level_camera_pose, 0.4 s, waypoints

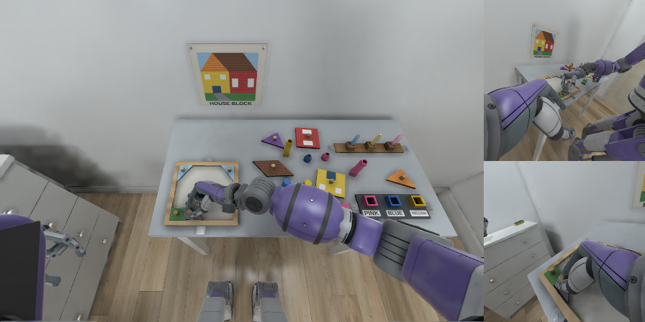R -146 560 173, -61 67 -41, -56 0 83, 2, tips 15 35 125, 16 59 126, 6 44 69, -10 41 61. L -354 451 27, 66 64 -38, -50 -1 -87, 27, tips 15 -18 125, 15 -75 126, 7 -44 74, -10 -40 66. Base. Head 0 59. Camera 592, 0 86 52, 100 0 0
R464640293439567459444500583002t500500500i500500500m500500500r500500500 L412613257566564462450499413027t500500500i500500500m500500500r500500500 B500500500 E500500

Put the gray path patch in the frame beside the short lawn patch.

R463641293439567458444500583000t501505499i500495499r500500501 L412613257566564462450499413026
